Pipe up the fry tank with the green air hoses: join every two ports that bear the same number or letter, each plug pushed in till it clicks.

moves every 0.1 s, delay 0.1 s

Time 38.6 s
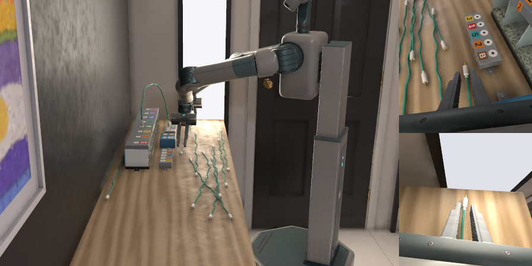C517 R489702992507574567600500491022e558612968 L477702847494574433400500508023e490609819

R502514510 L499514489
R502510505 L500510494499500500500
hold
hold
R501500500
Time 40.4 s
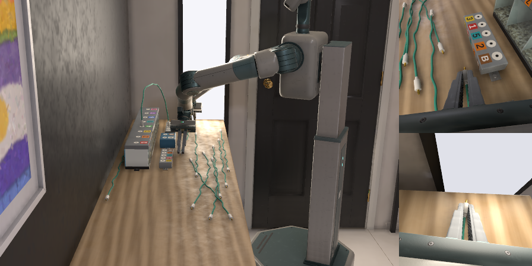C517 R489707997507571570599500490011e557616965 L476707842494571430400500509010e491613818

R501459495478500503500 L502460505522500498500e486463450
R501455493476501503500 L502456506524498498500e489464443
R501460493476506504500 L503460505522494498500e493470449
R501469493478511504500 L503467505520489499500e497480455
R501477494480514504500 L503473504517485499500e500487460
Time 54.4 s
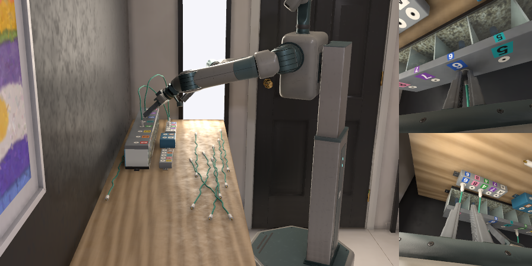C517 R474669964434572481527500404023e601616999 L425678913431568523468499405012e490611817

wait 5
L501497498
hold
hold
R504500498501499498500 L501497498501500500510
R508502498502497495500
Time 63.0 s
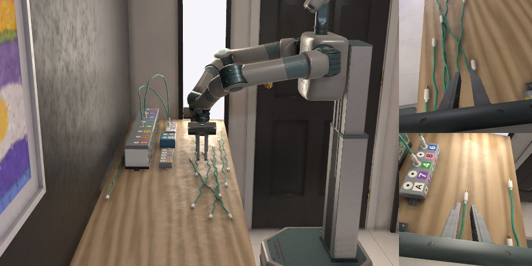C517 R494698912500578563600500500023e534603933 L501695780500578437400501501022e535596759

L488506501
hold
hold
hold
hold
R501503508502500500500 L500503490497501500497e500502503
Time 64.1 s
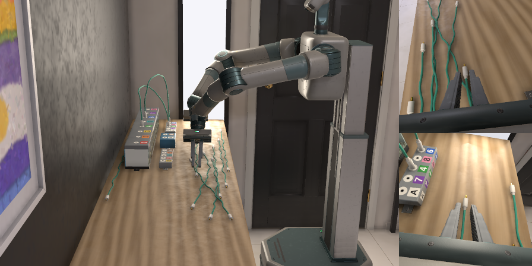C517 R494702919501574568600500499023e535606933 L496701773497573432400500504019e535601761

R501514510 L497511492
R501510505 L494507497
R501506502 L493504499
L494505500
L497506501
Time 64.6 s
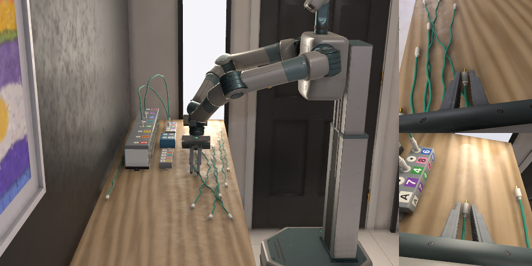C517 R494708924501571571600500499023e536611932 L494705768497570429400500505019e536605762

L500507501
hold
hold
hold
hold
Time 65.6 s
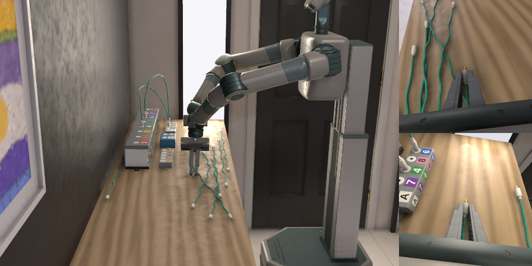C517 R494708924501570571600500499012e536611932 L493707769497570429400500505012e536607764

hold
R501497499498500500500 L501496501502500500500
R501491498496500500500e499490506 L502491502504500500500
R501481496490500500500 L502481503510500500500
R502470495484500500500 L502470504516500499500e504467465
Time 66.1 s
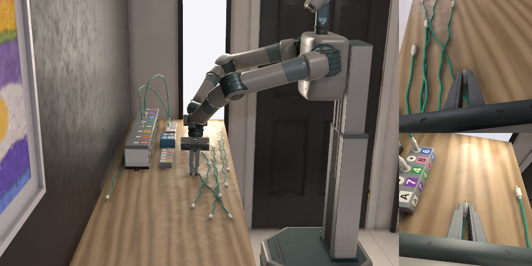C517 R494707924501571570600500499011e536610933 L493707769497571430400500505010e536606762

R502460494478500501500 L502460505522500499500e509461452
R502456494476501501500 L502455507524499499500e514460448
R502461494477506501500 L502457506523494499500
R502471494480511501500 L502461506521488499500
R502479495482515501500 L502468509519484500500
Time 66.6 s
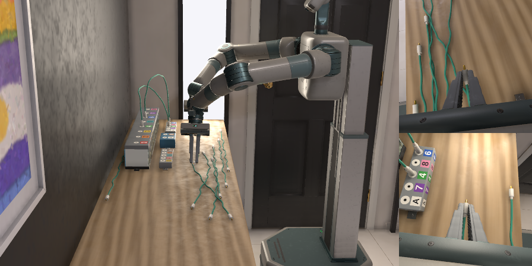C517 R494693922501587548600501498011e540597951 L494693771498587451400499504012e540591744

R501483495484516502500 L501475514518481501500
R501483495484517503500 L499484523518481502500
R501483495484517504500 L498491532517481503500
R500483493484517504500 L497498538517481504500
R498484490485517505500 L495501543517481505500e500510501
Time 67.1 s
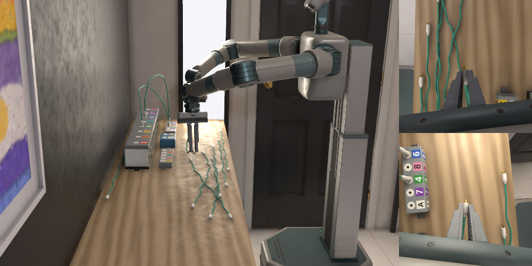C517 R495686920506596526597500476011e546594963 L493684778505597476402500479012e544588735

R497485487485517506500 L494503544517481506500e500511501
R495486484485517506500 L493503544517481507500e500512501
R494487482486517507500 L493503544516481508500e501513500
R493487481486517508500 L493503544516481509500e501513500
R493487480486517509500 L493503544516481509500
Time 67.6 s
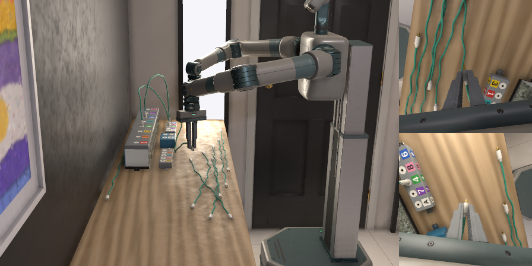C517 R493680915502600504589500454011e551593971 L490685795500600499411499454012e545592734

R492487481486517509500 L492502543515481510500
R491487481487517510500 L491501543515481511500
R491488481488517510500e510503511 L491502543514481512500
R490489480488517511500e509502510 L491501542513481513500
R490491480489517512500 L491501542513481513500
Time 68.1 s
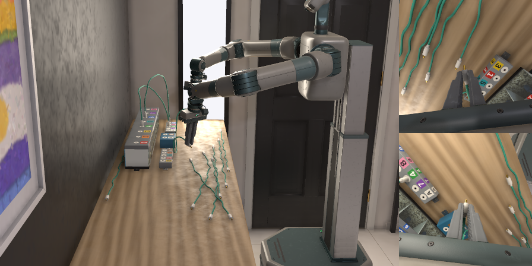C517 R489675907488598487575500434011e556595977 L486686813483597517427499431012e545597734

R490492480489517513500 L491501541512481514500
R490492480490517513500 L490501540511481514500
R489492480490517513500 L488502537510481515500
R489492481491517514500 L485503532510481515500
R489492481492517514500 L479507524509481516500e499534522
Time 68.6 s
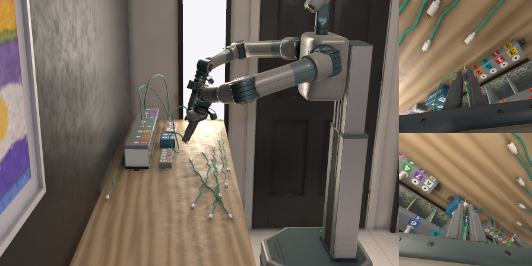C517 R485672899467592478557500417011e559597980 L482687829460588524448499414012e545606739

R489492481493517515500 L472510515508481516500
R489491481493517515500 L466512509506483515500
R489491482494517515500 L463513505504486513500
R489491483494516515500 L460511504503490509500
R490492484495515514500 L461510503e495511525
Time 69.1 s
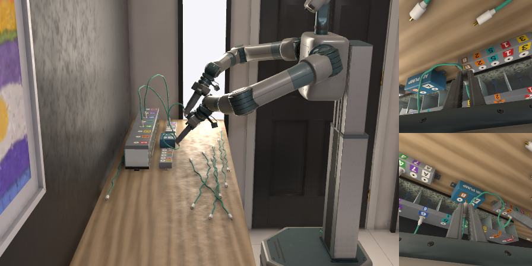C517 R480670892445581480535501406011e559604979 L470691836438576519471500404012e545619747

R492492487496512512500 L468506502501497503500e494504521
R495494490498509509500 L477503502e494499516
L487501501e496500511
R500497497500503503500
hold
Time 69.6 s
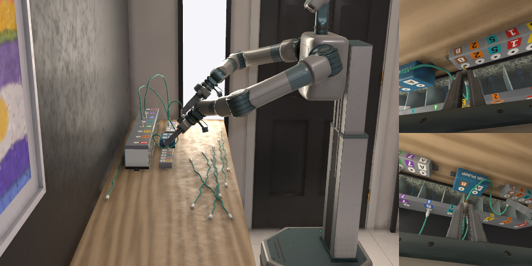C517 R477667887431571486520500402011e557611974 L458695837433573517476500403012e543622754

hold
hold
L500502499500501502500
L499504498501501503500
L499506498
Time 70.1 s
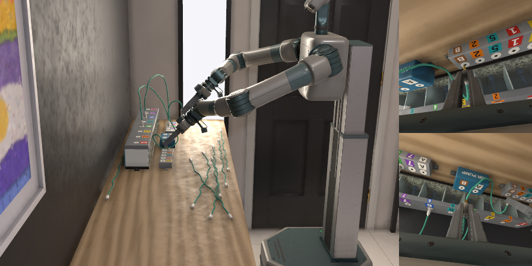C517 R477667887430570487519500402011e557611974 L457695837433572517476500403012e543622755

L500506498501500502500
L500506499500500501500
L501507499
hold
hold
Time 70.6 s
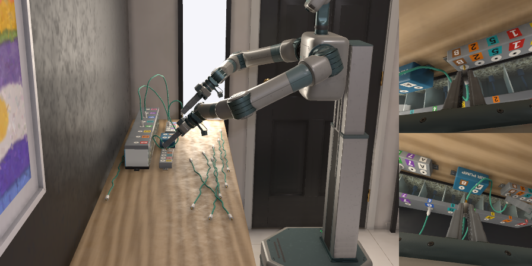C517 R477667887430570487519500402011e557611974 L457697837431570518475500403012e544625754

hold
L501502499500500500500
L500498499500500502500
hold
L499498499
L500499500
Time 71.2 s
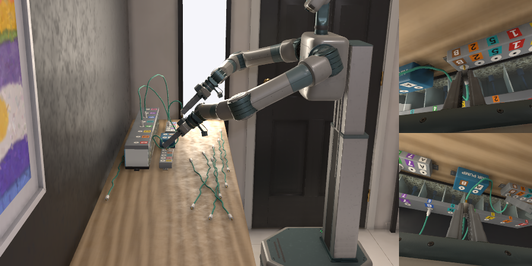C517 R476667887430570487519500402011e557611973 L456697837430569518475500403012e544625754

L501501500
L501504500
L502506499
L502507499500500499500
hold
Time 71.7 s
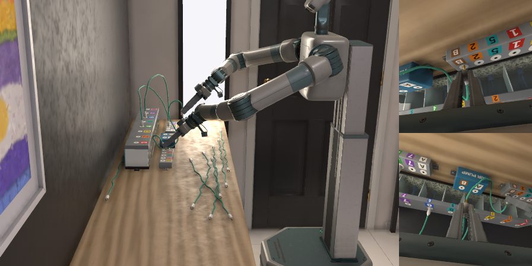C517 R477667887430570487519500402011e557611974 L456697837429568518475499403012e545626754

hold
hold
L500503499502500504500
L500499499503500509500
L502498500503500509500
L505498500e505507497
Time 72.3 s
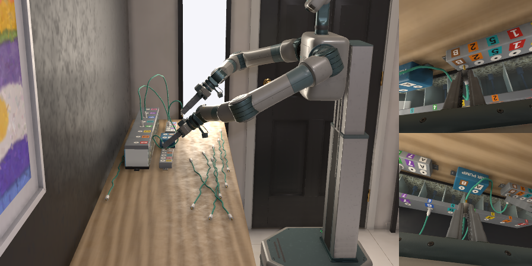C517 R477667887430570487519500402011e557611973 L456697837426565519475500403012e546628753

L506500500
L505502500
L504505499
L503507499500500499500
L503508499
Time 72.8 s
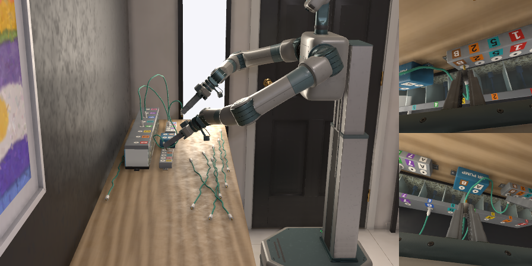C517 R477667887430570487519500402011e557611974 L457696837423560519475500403012e548631752

hold
hold
L503503499498500494500
L504499499498500491500
L503498499498500491500
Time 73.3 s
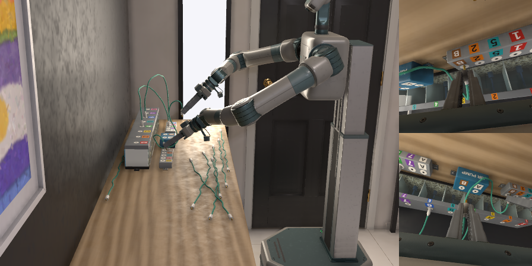C517 R477667887430570487519500402011e557611973 L457696837423561519475500403012e548631752

L501497499
L500498500
L499500500
L500503499
L501506499500500499500
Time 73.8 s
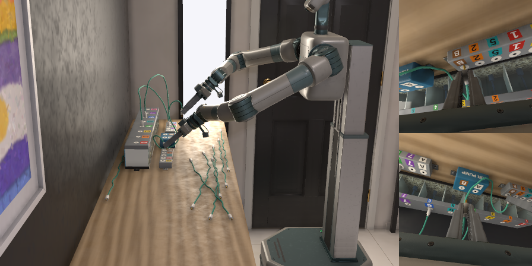C517 R477667887430570487519500402011e557611974 L457697837428567518475500403012e546627753

hold
hold
hold
L500505499501500505500
L500503499502500512500e510520497
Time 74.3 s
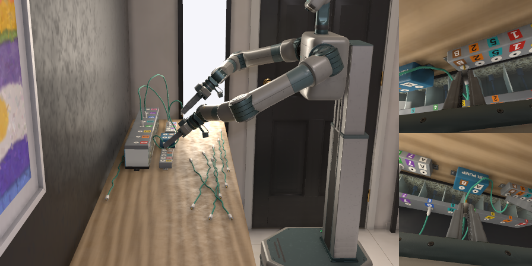C517 R477667887430570487519500402011e557611973 L457697837428567519475500403012e546627753

L499502499504500517500
L499500500505500518500
L499498501505500518500
L499498501505500517500
L500499501503500513500
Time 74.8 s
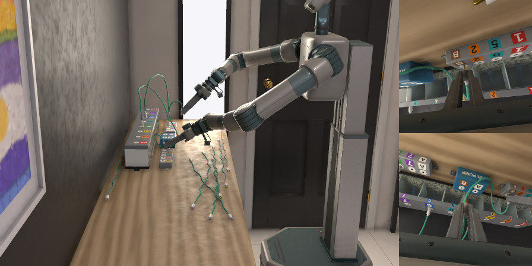C517 R477667887430570487519500402011e557611974 L457696837417552521475500403012e552637751

L501501500
L501505500501500503500
L501507499500500500500
L501508499
hold
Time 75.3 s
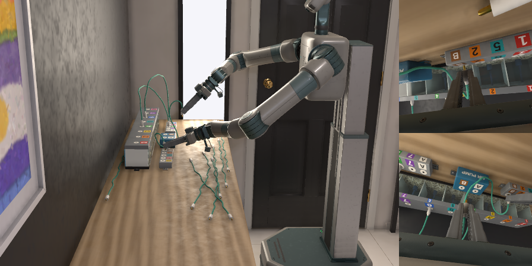C517 R477667887430570487519500402011e557611974 L456696837411539522476500403012e556644751

hold
L501504499
L501500499e495492500
L503491499499501497500e493486495
L506482498499502496500
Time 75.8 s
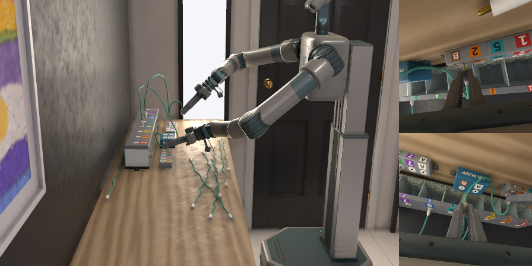C517 R477667887430570487519500402011e557611973 L456696837411539522475499403012e556644751

L514474497498505493500
L523473495497509490500
L530475492496513487500
L535478491494515485500e489444466
R500499498 L537480490493516484500e488437468
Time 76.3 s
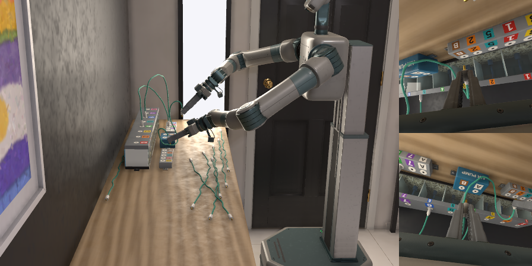C517 R477667887430570487519500402011e557611974 L463688835419551529466499406012e553633743

R501500497 L538481488492517483500e488433473
R501499496 L533486482491517483500
R501499495 L526491475490517483500
R501499493 L518498467489517483500
R501499492 L512502462489517484500
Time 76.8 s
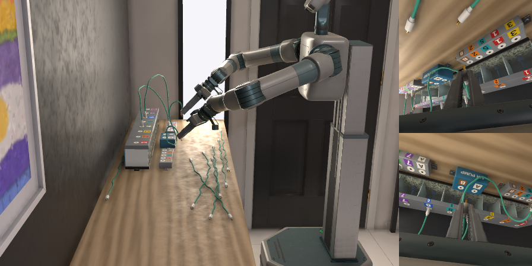C517 R477667886430570487519500402011e557612973 L476682829440571538445499417012e550608731

R501499490 L508504457488517485500
R501499488 L505504455488516486500e494446503
R501499487e494501492 L504503454487516487500e497464503
R501499486e491500489 L504504455487516488500
R502499486 L505505455486517488500
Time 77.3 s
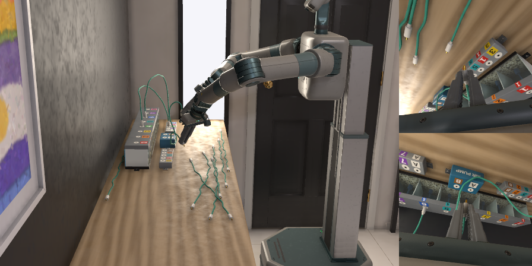C517 R477667881430570487519500402011e554612970 L479684812465587536427499432012e548585729

R501499486 L506505455486517488500
R501499485 L506504455485517489500
R501499485 L507504455484517490500
R501499485 L506504454484517491500e494497510
R501499486 L505504454483517492500
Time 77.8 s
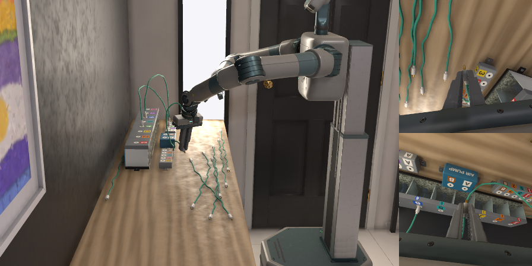C517 R477667875430570487519500402011e551613965 L481687793487596523413499451012e548583728

R502499486 L503504453483517493500
R501499486 L503503452482517493500
R502499486 L502503452482516494500
R501498486 L502503452481516495500
R501498488 L502503452481516496500e495507508
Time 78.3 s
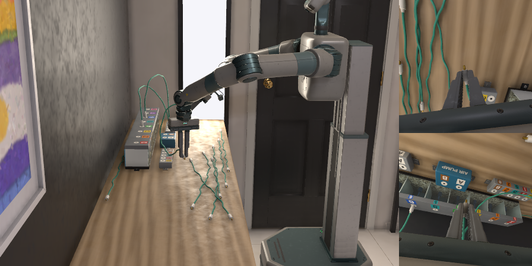C517 R477667870430570487519500402011e548614960 L482689774500600501404500473012e546581732

R501498490 L501503453482516497500
R501499492 L501506458484514498500e498512502
R501499494 L501510466487512499500e499517502
R501499495 L501517478491508500500
R501499496 L501522488
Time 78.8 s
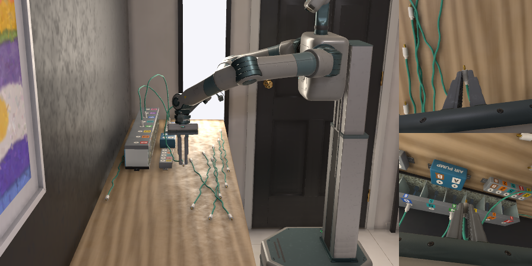C517 R477667866430570487519500402011e547615957 L482692757502598479400500493012e546584733

L501525495
L501527499
L501527501
L501526501
L501520501
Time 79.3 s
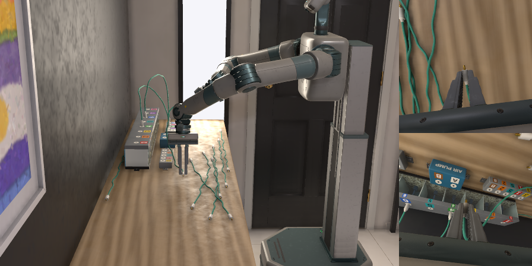C517 R477667865430570487519500402011e546615956 L482703755501597476400500495012e545592734

L501514500
L501508500
hold
hold
R501499500
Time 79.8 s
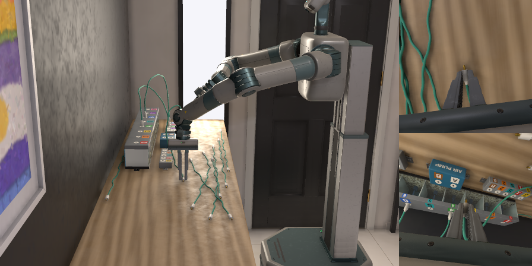C517 R477667865430570487519500402011e546615956 L482708755501597476400499495012e545596735

hold
hold
L501499500500500500510
L501499500500500500505
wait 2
L501499501496500499500
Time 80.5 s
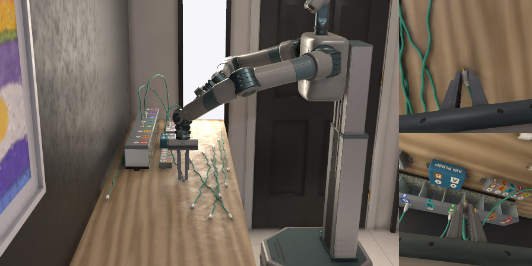C517 R477667865430570487519500402011e546615956 L482708755501597476400500495017e545596735

L502499502488500499500
L502499503482500499500e484510536
L501497503478500499500
L501496501476500499500e485518544
L501496500475501499500e488524544
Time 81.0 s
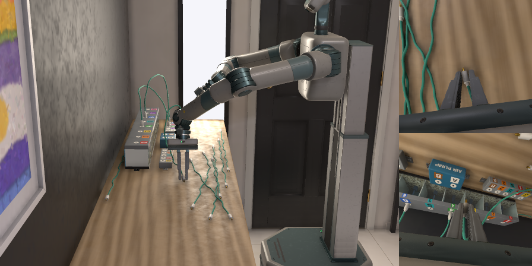C517 R477667865430570487519500402011e546615956 L482708755502592461400500495017e541598744

L501497499475500500500e490527545
L501497499476500500500
L501498499480500500500e495528540
L501500500487501500500
L501501500
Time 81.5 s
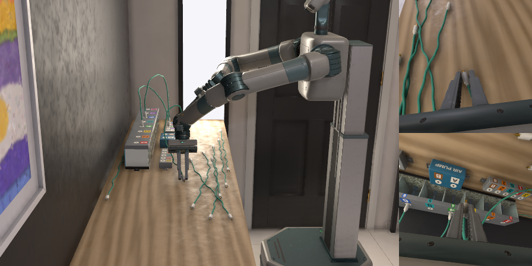C517 R477667865430570487519500402011e546615956 L482707755504575433400500495017e536606760

L502501499
L501501499499500500500
hold
hold
hold
